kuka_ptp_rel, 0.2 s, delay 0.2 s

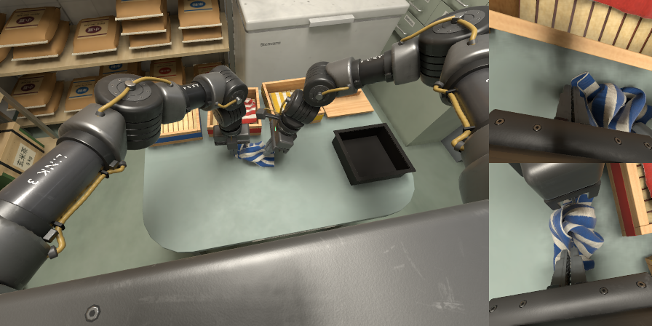R joints 84 32 -121 97 -37 1 73, 500 -160 45, 0 37 -93, 98 -16 -7, 4. L joints 75 -16 -112 45 -66 2 147, 540 -52 14, 0 -2 -100, -12 -99 2, 2. Torso joints 804. Camera 114 -12 682, 48 -9 -87, -18 -98 0

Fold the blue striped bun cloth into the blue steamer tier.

R: PTP_REL {A1 0.01, A2 0.02, A3 0.00, A4 0.07, A5 -0.01, A6 -0.05, A7 0.02}
R: GRIP(0.0)
L: PTP_REL {A1 0.21, A2 0.19, A3 0.33, A4 0.73, A5 -0.26, A6 -0.31, A7 0.39}
L: GRIP(0.0)
